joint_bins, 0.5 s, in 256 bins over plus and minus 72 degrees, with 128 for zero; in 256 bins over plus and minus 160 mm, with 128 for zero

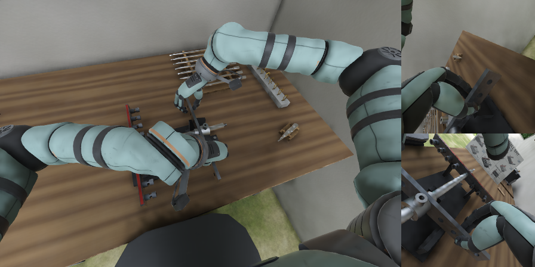R joints 85 59 -69 101 131 -68 -24, 495 -89 85, 0 -1 -100, -9 100 -1, 15, tips 14 25 104, 18 52 105, 6 53 105. L joints 79 23 -65 129 74 -96 55, 324 -104 85, 26 1 -97, -9 100 -2, 15, tips 12 -27 104, 17 -55 105, 3 -54 105. Torso joints 172. Base. Camera 181 -22 472, 48 -17 -86, -25 -97 6

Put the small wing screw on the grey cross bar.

128 128 128 128 128 128 128 84 127 128 128 128 129 128 127 129 128 129 128 128 128 129 128 128 82 128 128 128 129 129 128 128 129 128 128 128 128 128
